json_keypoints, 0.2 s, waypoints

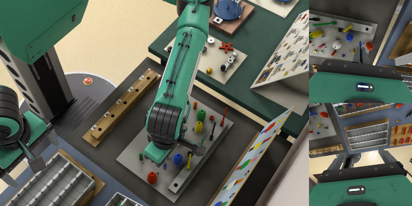R 452 -343 1062, 0 0 -100, 0 -100 0, 110. L 625 -98 864, 1 1 -100, 0 -100 -1, 4. Base. Camera 858 -423 1797, -33 41 -85, 79 61 -2
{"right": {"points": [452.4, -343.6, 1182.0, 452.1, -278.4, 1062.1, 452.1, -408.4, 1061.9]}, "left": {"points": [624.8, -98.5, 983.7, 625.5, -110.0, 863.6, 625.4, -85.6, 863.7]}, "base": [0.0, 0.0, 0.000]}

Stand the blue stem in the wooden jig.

{"right": {"points": [451.9, -343.3, 1183.1, 451.7, -278.4, 1063.1, 451.7, -408.4, 1063.2]}, "left": {"points": [586.6, -62.2, 990.6, 586.5, -71.5, 870.5, 586.5, -51.4, 870.7]}, "base": [-0.1, 0.0, 0.000]}
